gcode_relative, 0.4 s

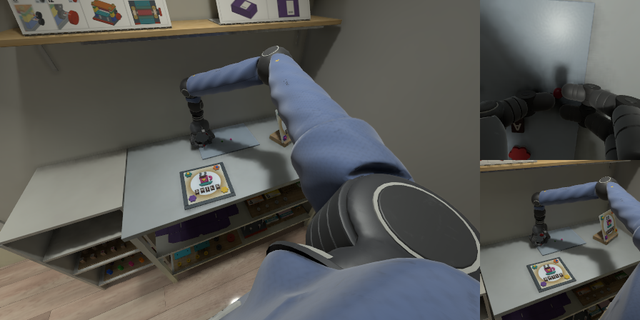R 910 -455 812, -1 0 -100, 33 94 0, 6, tips 0 -18 159, 15 11 161, -15 10 160. Camera 120 -61 1499, 54 -48 -69, -66 -75 0

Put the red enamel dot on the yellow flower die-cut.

G91 G1 X-0.3 Y-0.9 Z0.1 A0.0 B0.0 C0.0 S1.7
M100 (thumb) 0.0 4.1 -1.5
M100 (index) 0.0 -0.5 -0.8
M100 (middle) 0.0 1.3 -0.9
